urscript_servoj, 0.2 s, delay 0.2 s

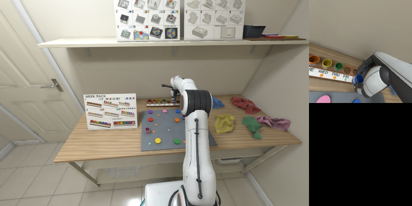R joints 7 40 72 -28 40 18, 838 -116 112, -1 0 -100, 92 -40 -1, 29, tips 22 41 177, 34 91 178, 9 91 178, -15 61 80, -31 59 72. Torso joints 458. Base. Camera 28 148 736, 77 -7 -63, -9 -100 0
servoj([0.1260, 0.7047, 1.2499, -0.4894, 0.6896, 0.3108])
rq_move(201)
set_thumb([0.022, 0.041, 0.177])
set_index([0.034, 0.091, 0.178])
set_middle([0.009, 0.091, 0.178])
set_ring([-0.015, 0.061, 0.080])
set_little([-0.031, 0.059, 0.072])
set_torso([0.458])
set_base([0.000, 0.000, 0.0000])

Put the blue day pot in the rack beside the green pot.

servoj([0.0968, 0.8817, 0.9851, -0.4313, 0.7538, 0.1855])
rq_move(228)
set_thumb([0.022, 0.045, 0.176])
set_index([0.033, 0.088, 0.177])
set_middle([0.009, 0.088, 0.177])
set_ring([-0.015, 0.061, 0.081])
set_little([-0.030, 0.059, 0.073])
